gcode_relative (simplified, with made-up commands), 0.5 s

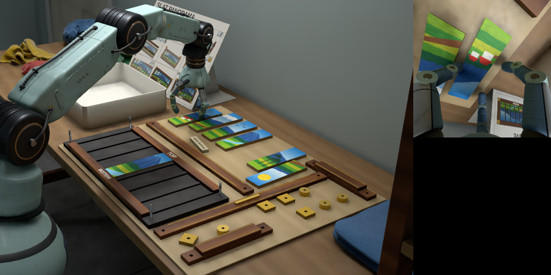R 594 281 834, -1 8 -100, 0 100 8, 80, tips 0 -48 147, 42 24 147, -41 24 147. Base. Camera -339 -1172 1561, 51 75 -43, 83 -56 2

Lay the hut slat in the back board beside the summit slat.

G91 G1 X-0.2 Y8.2 Z3.9 A0.0 B0.0 C0.0 S80.7
